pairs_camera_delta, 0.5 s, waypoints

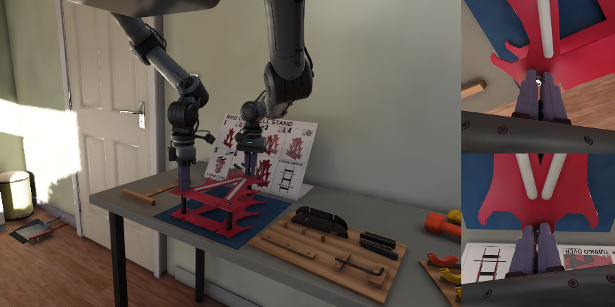R 69 61 1039, -3 97 23, -93 -11 34, 8. L -139 92 877, -3 97 24, 38 23 -90, 9. Base. Camera 400, 4 -97 -24

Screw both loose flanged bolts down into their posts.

R: position x=+0 y=+0 z=+0 rotation rx=-2.1 ry=+55.5 rz=+13.4 grip=-8 | L: position x=-2 y=-1 z=-1 rotation rx=-1.9 ry=+59.3 rz=+14.9 grip=-9 | base forward=+0 left=+0 turn_left=+0.0
